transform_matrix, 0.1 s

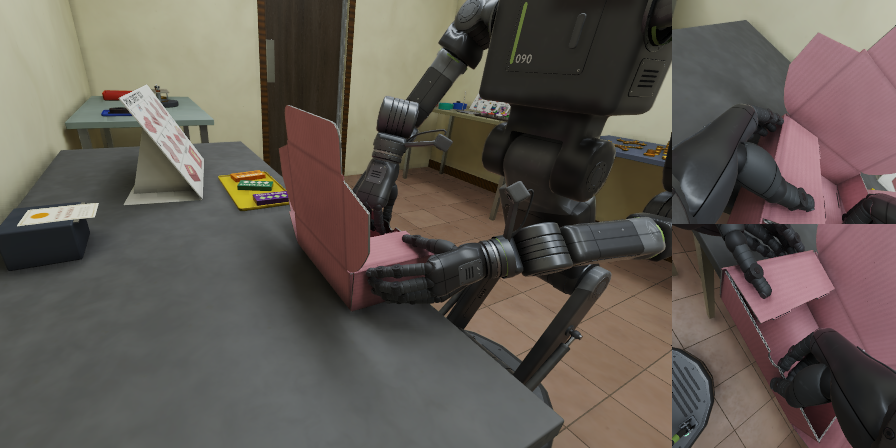R 362 -62 837, -27 -14 -95, 86 41 -31, 0, tips 19 40 124, 21 55 125, 3 46 122, -12 44 120, -28 50 109. L 440 75 857, 38 -89 -24, -90 -41 13, 96, tips 19 11 123, 22 -106 124, 4 -105 125, -13 -105 122, -27 -102 104. Base. Camera 767 445 1143, -45 -78 -43, -88 48 5
right matrix: -0.436 0.857 -0.274 0.362 0.900 0.415 -0.136 -0.062 -0.003 -0.306 -0.952 0.837; gripper: 0.000; thumb: 0.019 0.040 0.124; index: 0.021 0.055 0.125; middle: 0.003 0.046 0.122; ring: -0.012 0.044 0.120; little: -0.028 0.050 0.109
left matrix: 0.217 -0.901 0.377 0.440 -0.166 -0.414 -0.895 0.075 0.962 0.132 -0.239 0.857; gripper: 0.096; thumb: 0.019 0.011 0.123; index: 0.022 -0.106 0.124; middle: 0.004 -0.105 0.125; ring: -0.013 -0.105 0.122; little: -0.027 -0.102 0.104
base: 0.000 0.000 0.000

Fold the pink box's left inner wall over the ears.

right matrix: -0.452 0.846 -0.282 0.381 0.892 0.429 -0.142 -0.056 0.001 -0.315 -0.949 0.837; thumb: 0.020 0.078 0.102; index: 0.019 0.033 0.114; middle: 0.005 0.040 0.118
left matrix: 0.221 -0.896 0.385 0.457 -0.166 -0.423 -0.891 0.078 0.961 0.133 -0.242 0.853; thumb: 0.015 0.011 0.123; index: 0.021 -0.104 0.125; middle: 0.004 -0.104 0.125; little: -0.028 -0.104 0.103
